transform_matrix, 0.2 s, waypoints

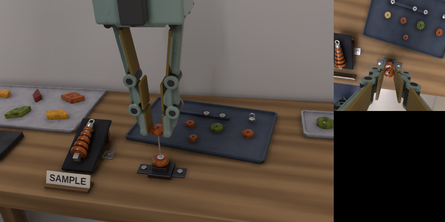R 599 -381 957, 0 0 -100, 0 -100 0, 24. Camera 129 -532 1256, 83 24 -50, 23 -97 -7
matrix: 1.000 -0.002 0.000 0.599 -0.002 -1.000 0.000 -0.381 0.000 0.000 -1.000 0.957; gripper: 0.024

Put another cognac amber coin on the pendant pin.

matrix: 1.000 -0.003 0.002 0.599 -0.003 -1.000 0.000 -0.381 0.002 0.000 -1.000 0.942; gripper: 0.021
